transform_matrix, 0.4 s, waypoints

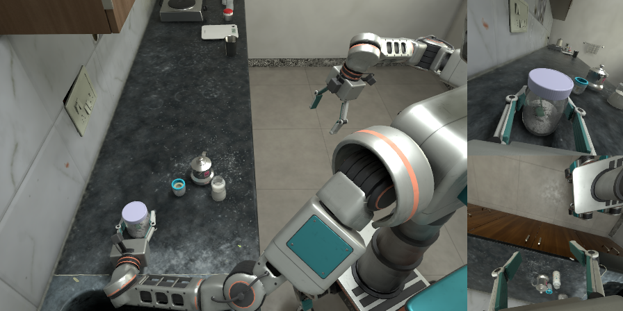R 423 85 249, 14 20 -97, -99 1 -14, 112. L 452 754 49, 91 -34 -24, -35 -94 0, 79. Camera -219 725 986, 62 -29 -73, -43 -90 -1
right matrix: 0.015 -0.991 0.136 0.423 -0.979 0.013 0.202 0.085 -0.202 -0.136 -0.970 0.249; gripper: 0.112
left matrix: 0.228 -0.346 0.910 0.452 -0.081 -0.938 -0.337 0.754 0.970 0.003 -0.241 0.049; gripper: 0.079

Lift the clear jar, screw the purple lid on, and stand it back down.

right matrix: 0.015 -0.991 0.136 0.423 -0.979 0.013 0.201 0.085 -0.201 -0.136 -0.970 0.249
left matrix: 0.239 -0.346 0.907 0.451 -0.077 -0.938 -0.338 0.755 0.968 0.011 -0.250 0.044; gripper: 0.103
